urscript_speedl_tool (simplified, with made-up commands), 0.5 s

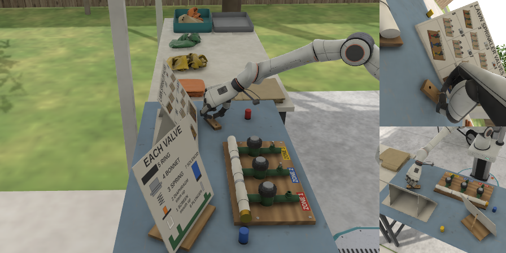R 87 846 1508, -21 91 36, -94 -10 -32, 0, tips 24 53 154, 26 77 156, 10 62 92, -14 58 82, -31 59 75. Base. Camera 1723, -1 51 86, 100 1 0

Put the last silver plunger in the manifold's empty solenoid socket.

speedl(in_tool([-0.015, 0.010, -0.153, 0.06, -0.01, 0.10]), a=5)
rq_move(255)
set_thumb([0.000, 0.000, 0.000])
set_index([0.000, 0.000, 0.000])
set_middle([0.000, 0.004, -0.003])
set_ring([0.001, 0.003, -0.003])
set_little([0.000, 0.000, 0.000])
set_base([0.000, 0.000, 0.000])
